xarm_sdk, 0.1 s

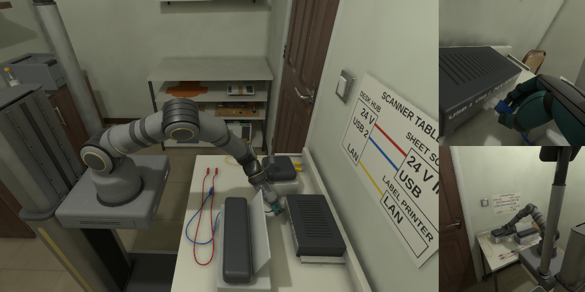R 578 17 836, 37 -2 -93, 24 -96 11, 12, tips 12 27 104, 20 52 105, 5 51 105. Base. Camera 418 -511 1494, -5 81 -59, 100 4 -2
arm.set_servo_cartesian([578.4, 17.3, 836.3, 172.9, -20.8, 16.5])
arm.set_gripper_position(125)
arm.move_thumb(12.5, 27.3, 104.4)
arm.move_index(20.2, 52.3, 105.2)
arm.move_middle(5.3, 51.3, 104.6)
base.move(0.0, 0.0, 0.0)

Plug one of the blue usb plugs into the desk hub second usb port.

arm.set_servo_cartesian([581.9, 18.4, 828.5, 173.6, -17.1, 11.7])
arm.set_gripper_position(0)
arm.move_thumb(14.9, 46.7, 97.7)
arm.move_index(18.7, 43.1, 102.3)
arm.move_middle(4.5, 42.3, 101.3)
base.move(0.1, 0.0, 0.0)
